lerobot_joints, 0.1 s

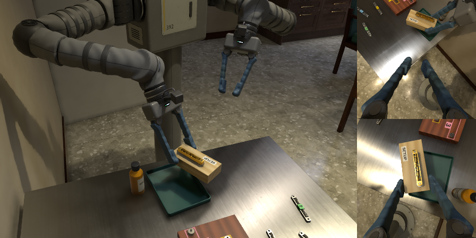R joints 88 72 -97 114 -131 67 20, 572 -362 87, 50 9 -86, 18 -98 0, 59. L joints 78 9 -67 93 100 -95 -140, 540 -154 198, 22 -50 -84, -92 -39 -1, 26. Camera 1074 -766 623, -66 51 -55, 62 79 0
{"right_j1.pos": 88.4, "right_j2.pos": 72.3, "right_j3.pos": -97.2, "right_j4.pos": 113.8, "right_j5.pos": -130.7, "right_j6.pos": 66.7, "right_j7.pos": 20.1, "right_grip.pos": 47, "left_j1.pos": 78.2, "left_j2.pos": 9.3, "left_j3.pos": -67.2, "left_j4.pos": 93.5, "left_j5.pos": 100.1, "left_j6.pos": -94.6, "left_j7.pos": -139.9, "left_grip.pos": 21}

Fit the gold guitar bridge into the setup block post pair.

{"right_j1.pos": 87.6, "right_j2.pos": 72.0, "right_j3.pos": -97.2, "right_j4.pos": 116.1, "right_j5.pos": -140.3, "right_j6.pos": 73.4, "right_j7.pos": 35.0, "right_grip.pos": 39, "left_j1.pos": 78.3, "left_j2.pos": 9.3, "left_j3.pos": -67.3, "left_j4.pos": 93.5, "left_j5.pos": 100.1, "left_j6.pos": -94.6, "left_j7.pos": -139.9, "left_grip.pos": 21}
